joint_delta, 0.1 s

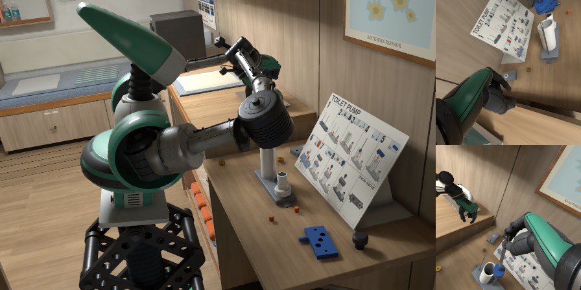R joints 118 32 -79 116 73 -61 73, 438 105 1164, 10 41 -91, 86 43 29, 3, tips 14 36 124, 24 55 126, 6 54 124, -10 43 56, -22 42 51. L joints 92 84 -77 96 114 -67 -42, 493 378 974, -1 -1 -100, -64 77 0, 11, tips 15 -28 124, 15 -66 126, 6 -44 74, -10 -40 66, -22 -39 60. Torso joints 222. Base. Camera 65 -1104 1550, 15 89 -42, 97 -21 -10

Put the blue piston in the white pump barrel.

R485513502514480521521497t500516495i497487495m500494498r500500500l500500500 L500500500500500500499501t500500500i500500500m500500500r500500499l500500500
